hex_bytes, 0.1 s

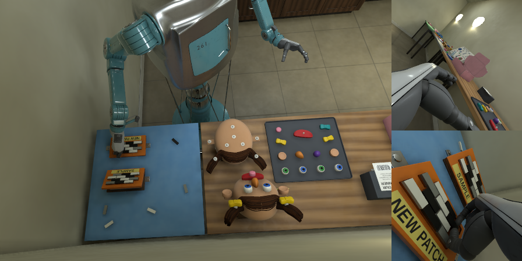R -445 1099 362, -42 91 -3, 8 0 -100, 3, tips 18 34 107, 18 57 108, 6 45 65. L 446 1035 808, 0 0 -100, -100 -2 0, 96, tips 15 12 123, 21 -106 124, 4 -106 125. Base. Camera 1114, -5 92 38, 100 6 0

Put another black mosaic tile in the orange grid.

800800800800800800F3C800800800800800800800800800800800800800800800000800800800800800800800800800800800800
